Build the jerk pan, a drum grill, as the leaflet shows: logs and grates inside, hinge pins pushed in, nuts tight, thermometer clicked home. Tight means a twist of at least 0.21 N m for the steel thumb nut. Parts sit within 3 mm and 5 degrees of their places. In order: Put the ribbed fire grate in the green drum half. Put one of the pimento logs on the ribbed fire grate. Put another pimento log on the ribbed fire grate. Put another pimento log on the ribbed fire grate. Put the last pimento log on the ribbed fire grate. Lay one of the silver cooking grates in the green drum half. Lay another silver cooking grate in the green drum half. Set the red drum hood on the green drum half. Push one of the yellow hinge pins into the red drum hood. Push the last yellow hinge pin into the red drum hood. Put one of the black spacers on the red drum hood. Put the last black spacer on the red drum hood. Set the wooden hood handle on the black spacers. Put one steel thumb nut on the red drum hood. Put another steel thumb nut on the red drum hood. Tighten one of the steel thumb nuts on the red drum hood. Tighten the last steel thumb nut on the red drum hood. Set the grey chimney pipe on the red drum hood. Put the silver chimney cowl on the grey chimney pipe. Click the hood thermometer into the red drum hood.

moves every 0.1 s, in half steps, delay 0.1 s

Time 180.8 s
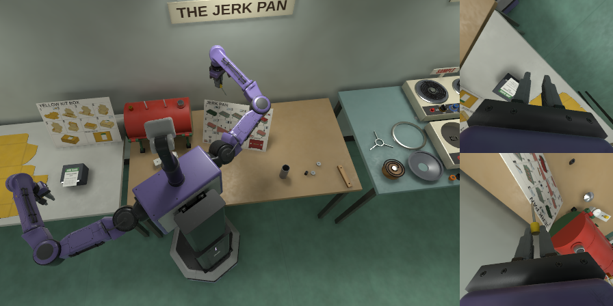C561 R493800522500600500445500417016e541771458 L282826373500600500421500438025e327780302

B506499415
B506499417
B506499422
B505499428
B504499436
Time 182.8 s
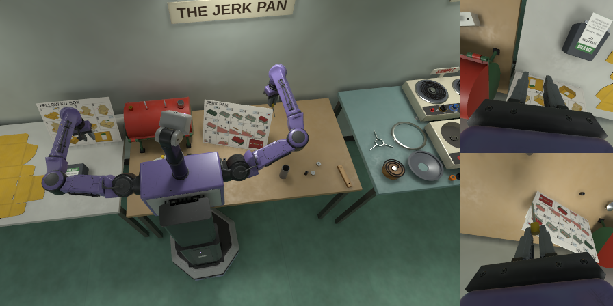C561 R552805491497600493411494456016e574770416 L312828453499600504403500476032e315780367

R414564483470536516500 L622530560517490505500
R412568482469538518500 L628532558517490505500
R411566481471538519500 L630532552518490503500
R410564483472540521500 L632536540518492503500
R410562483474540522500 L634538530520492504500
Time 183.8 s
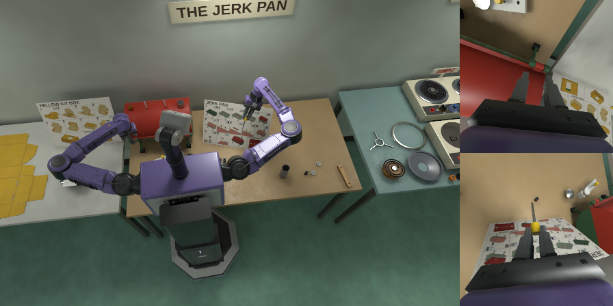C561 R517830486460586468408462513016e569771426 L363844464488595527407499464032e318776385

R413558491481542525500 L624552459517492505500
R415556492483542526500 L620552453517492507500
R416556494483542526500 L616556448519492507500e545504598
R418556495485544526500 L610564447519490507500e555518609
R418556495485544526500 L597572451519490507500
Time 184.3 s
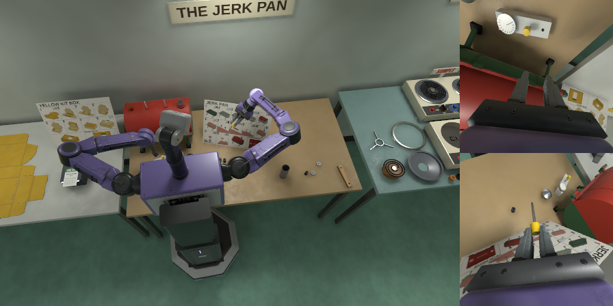C561 R500842484438573473424451543016e569775427 L387855455482591538409499458032e325776403

R420556496488544525500 L572576465515490506500
R422556496490544526500 L546574477513494505500
R423556499490544526500 L521562491508496501500
R423556499491546527500 L506550496
R423554499491546527500 L501532498
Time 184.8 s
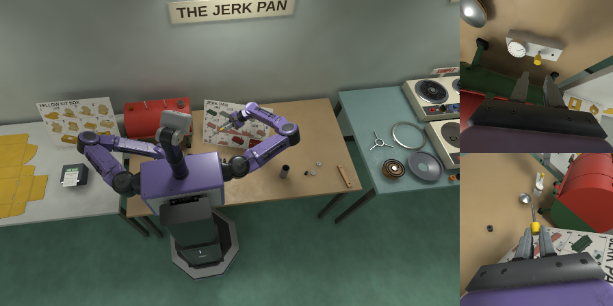C561 R484853484420559488450445567016e569781428 L397869450477587544411500454032e335782417

R425550500492546525500
R426540501494544526500
R427530499495542524500
R436516498496536520500
R447508498497530514500
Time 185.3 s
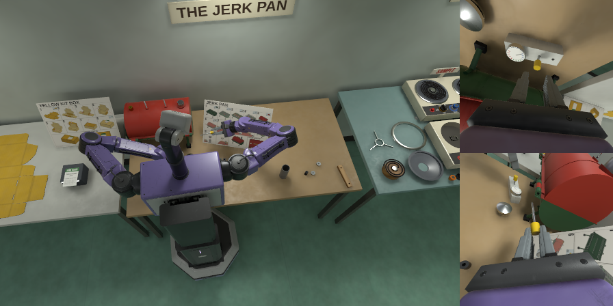C561 R469861484411544511481443580016e567788430 L397871450477587544411500454032e336784417

R456500497
R464500498500510504500
R475498498
hold
hold
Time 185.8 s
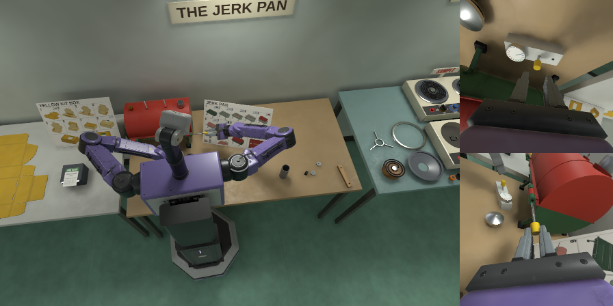C561 R462861484411541518490443581016e566791431 L397871450477587544411500454032e336784417

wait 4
L501500503
hold
L501500503
hold
hold
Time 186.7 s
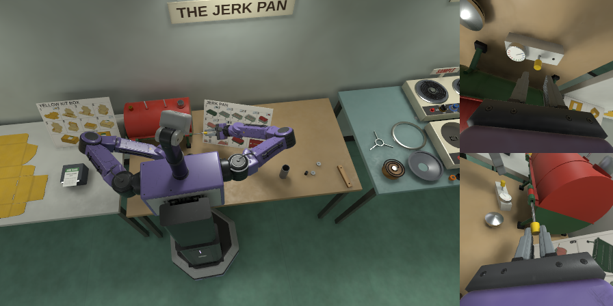C561 R462861484410541518490443581016e566791431 L397871451477587544411500454032e336784417

L497518507
L494536515
L488552523e505528504
L487558527e507532505
L486552524e506530502
L488542519e506524502
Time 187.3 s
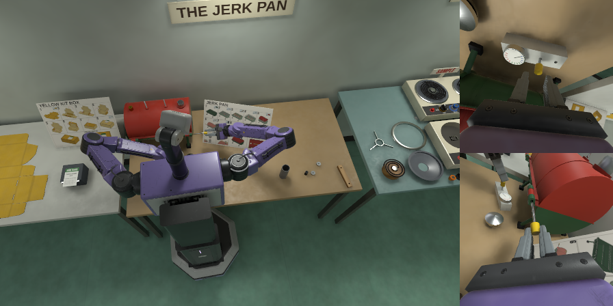C561 R462861484411541518490443581016e566792431 L395879454477587544411500454032e337788418

hold
hold
L499502502
hold
L500500500500500500468
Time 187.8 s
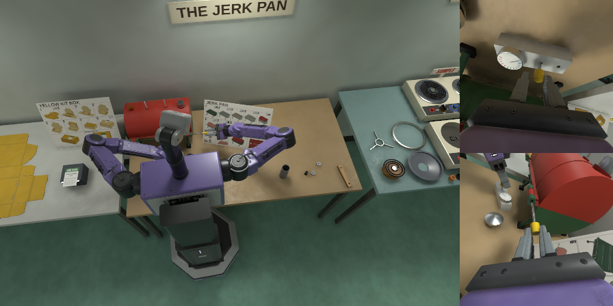C561 R462861483410541518490443581016e566792431 L394883456477587544411500454032e337790418

L500500500
hold
hold
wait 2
L500480500
L500460500
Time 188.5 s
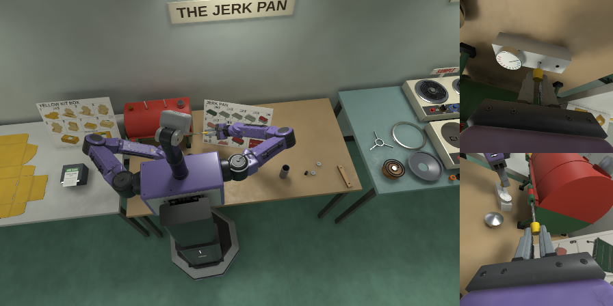C561 R462861484411541518490443581016e566792431 L394883456477587544411500454016e337790418

L500428500499500497500
L496410500495500491500
L478404500489498480500e440448429
L459410501483498467500
L435424502480498458500
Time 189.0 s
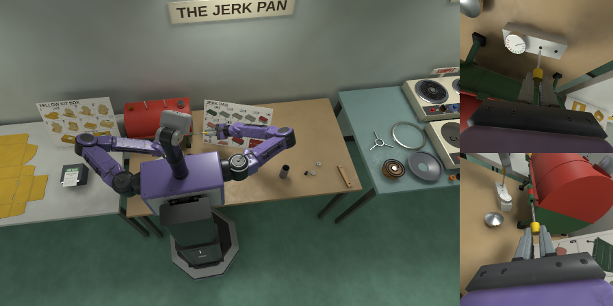C561 R462861484410541518490443581016e566791431 L392867456484590539412505453016e329780409

L419436504481498451500
L407444506481496451500
L399450509483494452500
L395456509483492452500
L390460510485490451500
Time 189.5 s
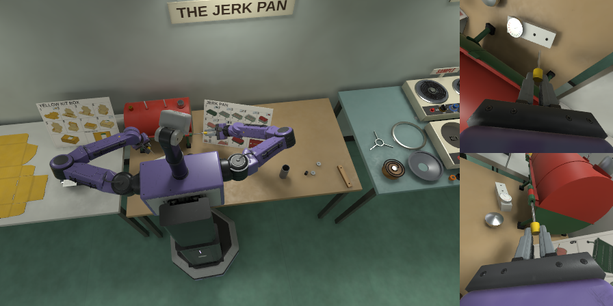C561 R462861483410541518490443581016e566791431 L374855457514595527418526448016e316780379

L389464509485488451500
L389466509488486450500
L390472510487486452500
L390476512487484452500
L392482512489482452500
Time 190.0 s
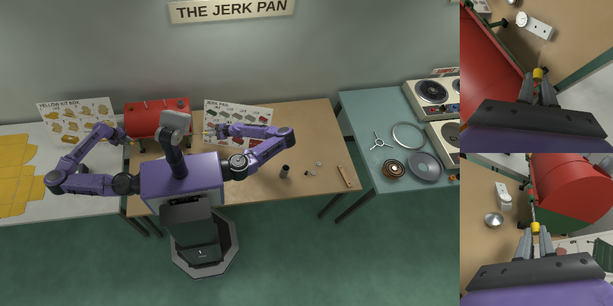C561 R462861483411541518490443581016e566791431 L351849460543588520436546438016e315782368

L392488512490480451500e499506513
L392498512492478451500e498508525
L393508513491478453500e500508543
L400524514491476453500e506512561
L406540514492474456500e509522573
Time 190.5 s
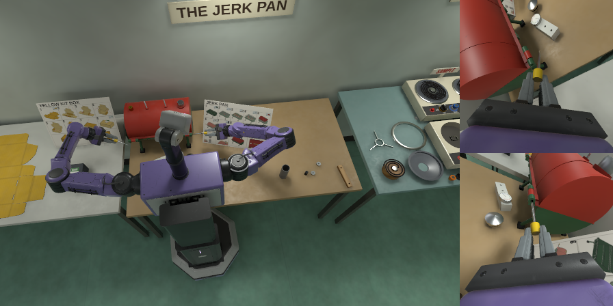C561 R462861483411541518490443581016e566792431 L330849462567571522463557427016e315784373

L417558514492472456500
L431564515494472457500
L462562515493470458500
L493550517494470461500
L522530515495474465500
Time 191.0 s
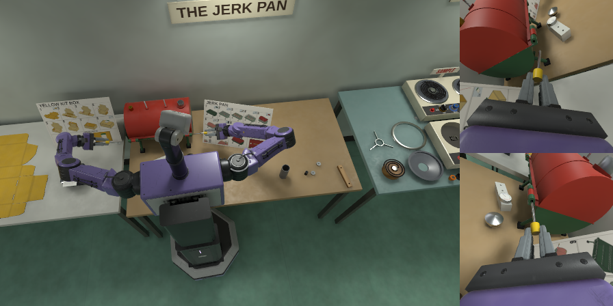C561 R462861484411541518490443581016e566791431 L318860465580550532496559419016e319793388

L536514512496480473500
L540504508498488484500
L536500506
L526500504
hold
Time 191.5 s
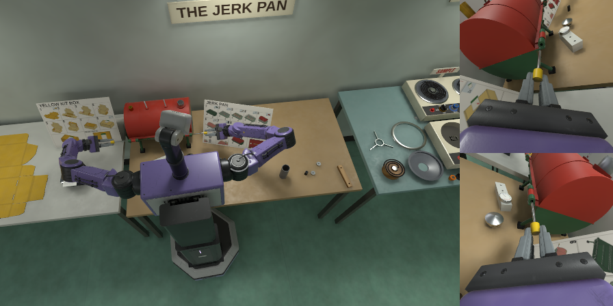C561 R462861483410541518490443581016e566791431 L325862467582541539510557419016e318794387

hold
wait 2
R499500497501504496500 L507500499501500498500
R497500497500506494500 L516500498500502496500
R491500496500508494500 L522500500
R488500497 L522500500
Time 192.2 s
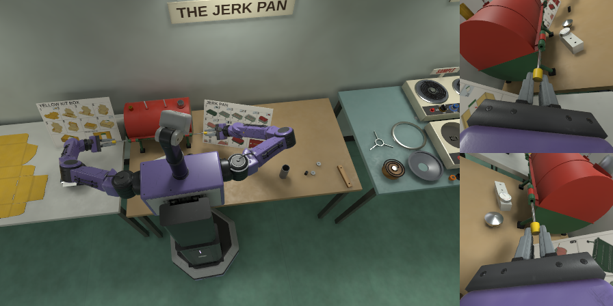C561 R462861483412542520491443581016e567791431 L327862467583540539510557419016e318794386

R484502496 L519500501
R484502496501500498500 L516500502501500498500
R488500497
L508500501
R498500499500500500500
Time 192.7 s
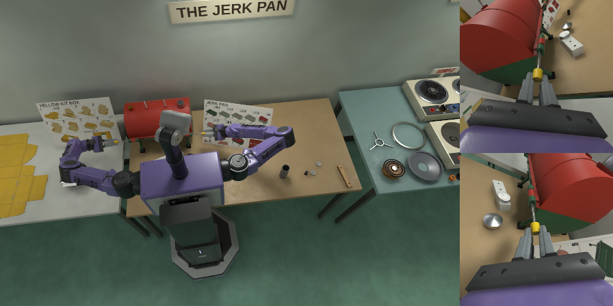C561 R459861483413544521491443581016e566791432 L330862467584539538511557419016e318793386

hold
hold
hold
R486500498 L516500504
R474500496 L528500505
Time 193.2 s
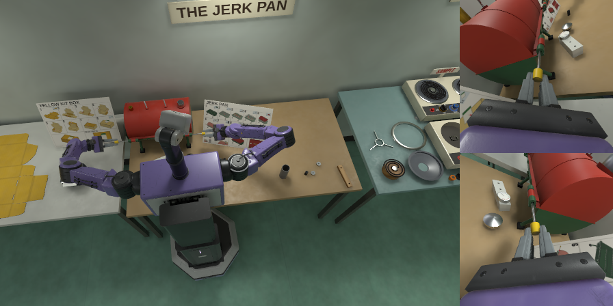C561 R459861483413544521491443581016e566791432 L330862467584539538511557419016e318793385

R461500495 L542500508
R453500494 L548500509
R447500494 L550500509
R445498493 L548500509
R449500492 L546500510
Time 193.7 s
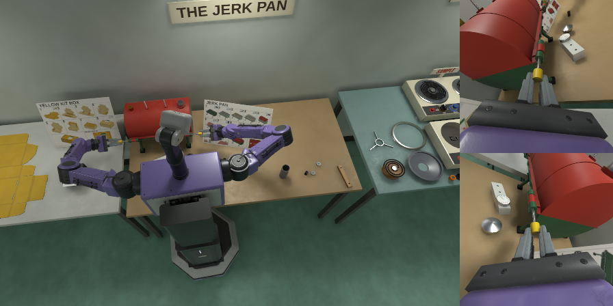C561 R453861482413544522491443581016e563793435 L337862468584539538510557419016e317792384

R455500493 L542500508
R459500494 L538500507
R464500494 L536500508
R465500495 L532500506
R467500495 L530500506
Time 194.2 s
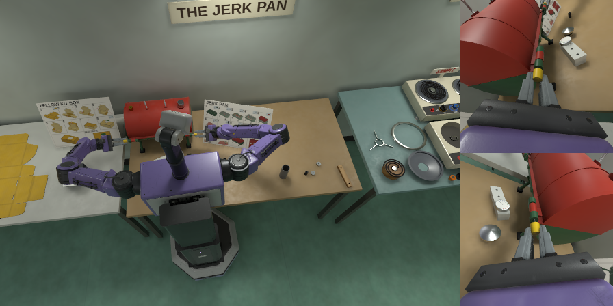C561 R446861481413544522491443581016e560794438 L344862469584539538510557419016e317791383

R474500496 L522500505
hold
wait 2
R492500499 L512500503
R496500499 L507500503
R500500500 L502500501
